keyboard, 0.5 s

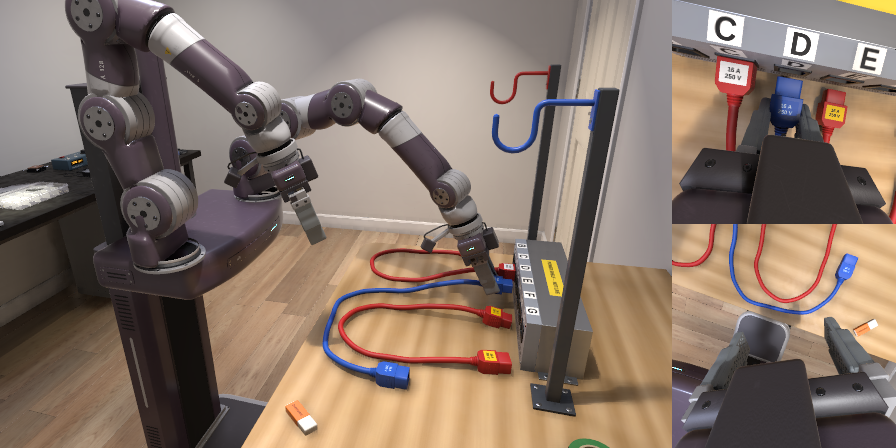R -54 304 760, 34 94 7, 22 -1 -98, 94. L 311 487 853, 41 90 -12, -29 1 -96, 33. Base. Camera 540, -1 37 93, 100 3 0

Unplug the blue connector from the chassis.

L> f31 x32
